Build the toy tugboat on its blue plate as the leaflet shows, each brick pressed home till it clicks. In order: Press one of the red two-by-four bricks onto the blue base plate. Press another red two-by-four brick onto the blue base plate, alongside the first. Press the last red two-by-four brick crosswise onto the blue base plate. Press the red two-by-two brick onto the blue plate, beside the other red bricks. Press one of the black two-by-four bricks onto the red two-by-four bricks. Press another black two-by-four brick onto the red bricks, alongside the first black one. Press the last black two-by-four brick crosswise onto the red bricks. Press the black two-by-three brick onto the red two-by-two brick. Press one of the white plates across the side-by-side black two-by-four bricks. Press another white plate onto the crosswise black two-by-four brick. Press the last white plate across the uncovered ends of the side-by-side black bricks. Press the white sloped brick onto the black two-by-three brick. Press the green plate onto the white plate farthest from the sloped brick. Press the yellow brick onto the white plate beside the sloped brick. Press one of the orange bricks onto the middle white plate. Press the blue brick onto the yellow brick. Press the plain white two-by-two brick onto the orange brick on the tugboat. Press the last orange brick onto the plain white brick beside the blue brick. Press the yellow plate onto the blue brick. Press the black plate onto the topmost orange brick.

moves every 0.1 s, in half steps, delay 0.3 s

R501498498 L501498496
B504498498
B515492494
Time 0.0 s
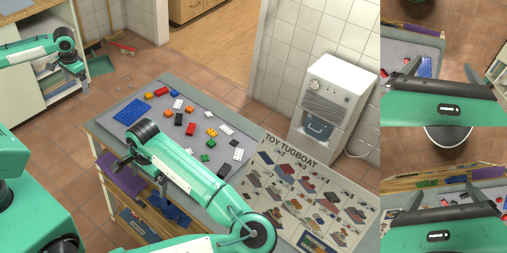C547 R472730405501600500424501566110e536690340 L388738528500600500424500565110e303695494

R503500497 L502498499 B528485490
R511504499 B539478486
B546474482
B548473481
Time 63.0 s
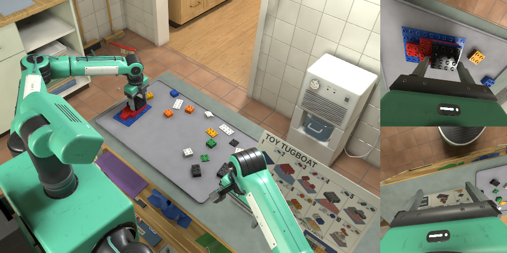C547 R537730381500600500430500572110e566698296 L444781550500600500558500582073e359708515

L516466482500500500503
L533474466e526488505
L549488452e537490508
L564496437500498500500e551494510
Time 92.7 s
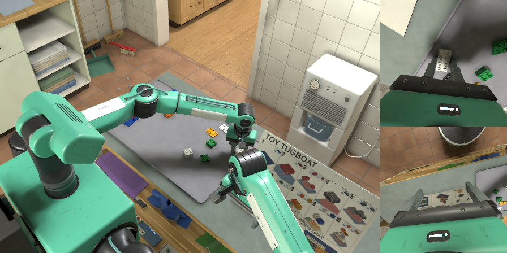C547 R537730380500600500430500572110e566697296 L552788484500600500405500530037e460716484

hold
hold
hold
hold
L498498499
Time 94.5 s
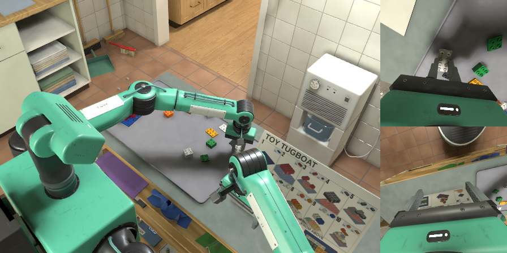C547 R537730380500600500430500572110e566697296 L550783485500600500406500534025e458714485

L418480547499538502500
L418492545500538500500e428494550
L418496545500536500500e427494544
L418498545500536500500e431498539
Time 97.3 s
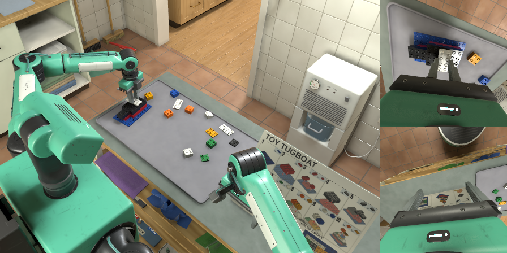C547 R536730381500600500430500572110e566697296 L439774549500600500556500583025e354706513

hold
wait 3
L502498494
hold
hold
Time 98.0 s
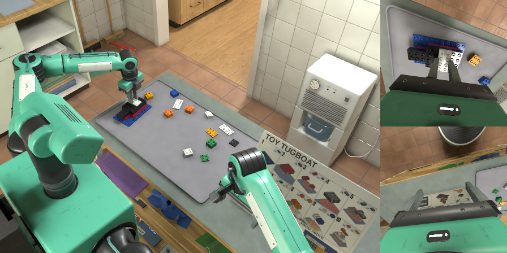C547 R537730381500600500430500572110e566697296 L438775549500600500556500583025e354706513

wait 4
L501500498
L501500496500502500500
L501502496
L499502498
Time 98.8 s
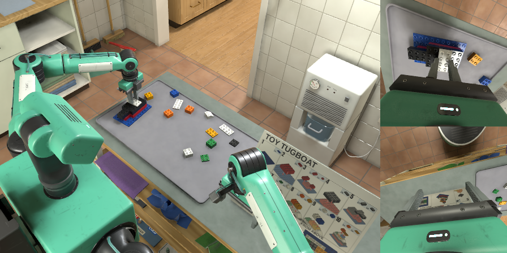C547 R537730381500600500430500572110e566697296 L439775549500600500556500583025e354706513

hold
L499504498
L499510498
L499518498
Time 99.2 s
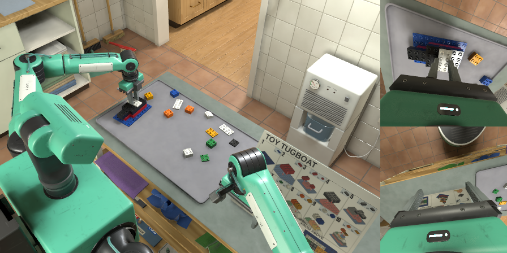C547 R537730381500600500430500572110e566697296 L439776549500600500557500582025e354706513

L499524498
L499528498
hold
hold
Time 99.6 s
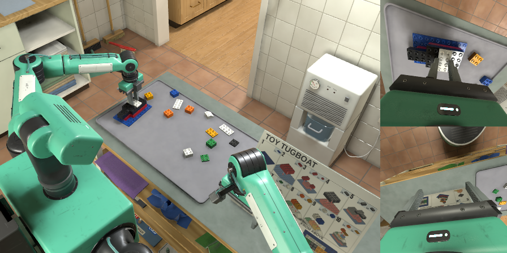C547 R537730380500600500430500572110e566697296 L439776549500600500557499582025e354706513

L498514499
L498506499
L498500499
L499498498500500500510
L499496498500500500509
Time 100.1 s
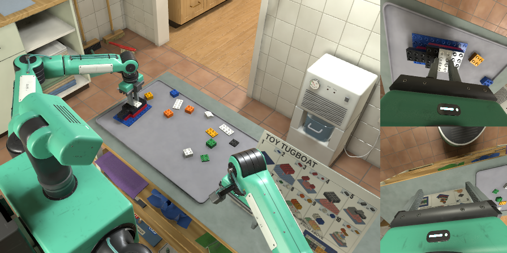C547 R537730380500600500430500572110e566698296 L439777549500600500557500582025e354707514

hold
hold
hold
hold
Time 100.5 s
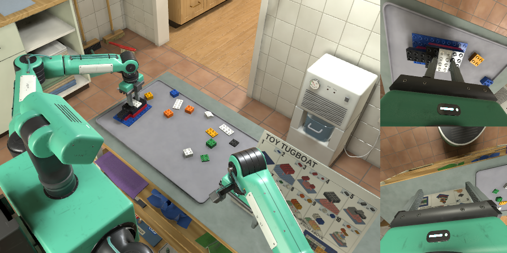C547 R537730381500600500430500572110e566698296 L439777549500600500557500582034e354707513

L502492501
L508486500500498500500
L524480503500496500500
L541478508500492500539
L565484512500488500500
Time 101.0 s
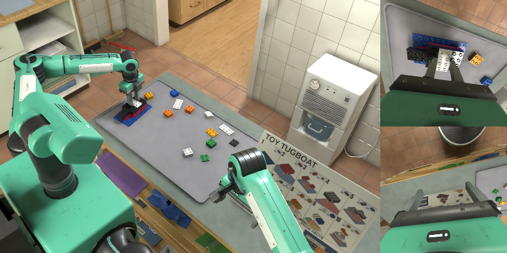C547 R537730381500600500430500572110e566697296 L439776549500600500557500582034e354707513

L585494516502484501500e589492517
L596502519502482501500
L603506519500480500500
L603514519500480500500
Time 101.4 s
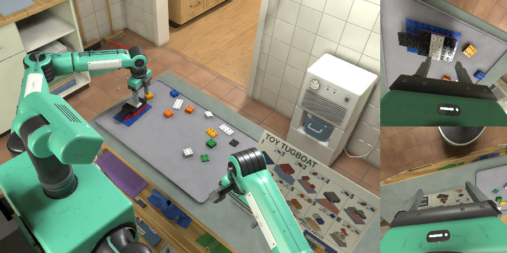C547 R537730381501600500430500572110e566697296 L450773551500600499551500586072e363706516

L601518518502480499500
L589520517502482499500
L573520514501486498500
L551514510501490498500e572510489
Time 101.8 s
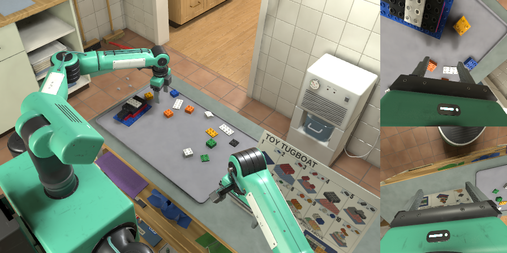C547 R537730381500600500430500572110e566698296 L472775556500600499538501593073e386707518

L530508504502494501500
L512500501
hold
hold
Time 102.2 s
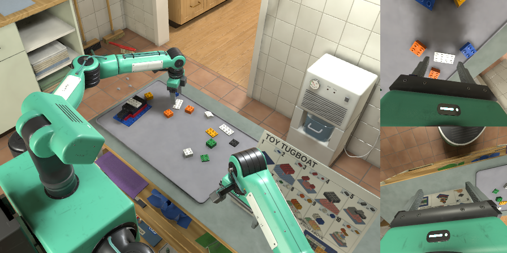C547 R537730381500600500430500572110e566697296 L487779559500600500529500596073e404710516

hold
hold
hold
hold
L496498501
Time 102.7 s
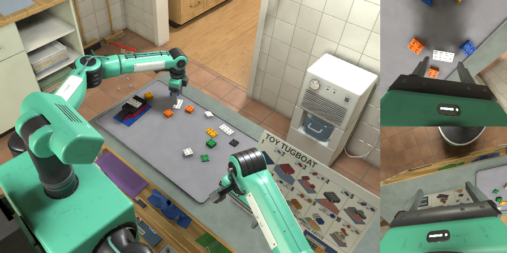C547 R537730381500600500430500572110e566697296 L488779559500600500528500596073e406710516

hold
hold
hold
L499504498
L499510498
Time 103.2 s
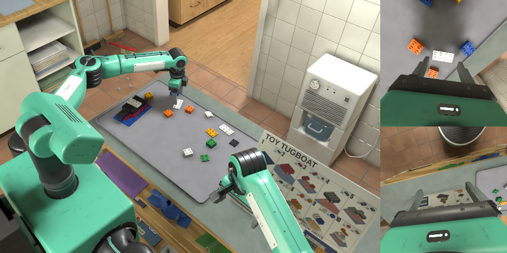C547 R537730381500600500430500572110e566697296 L487779559500600500528500596073e406710516

L496520499
L496528499
L497534497
L499532498
L498524499
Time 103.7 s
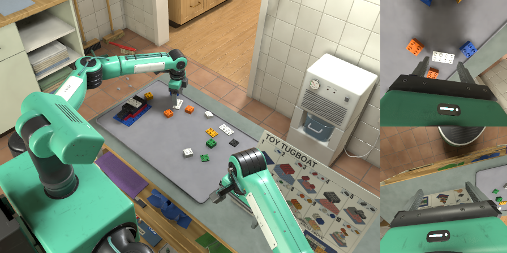C547 R537730381500600500430500572110e566697296 L487782559500600500528500596073e406711516

L498512499
L498504499
L499500498
hold
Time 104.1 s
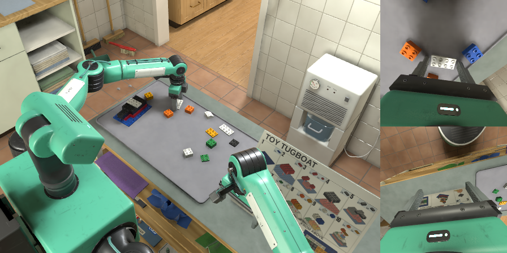C547 R537730381500600500430500572110e566697296 L487789559500600500528500596073e407715515

hold
L498498499500498500477
hold
hold
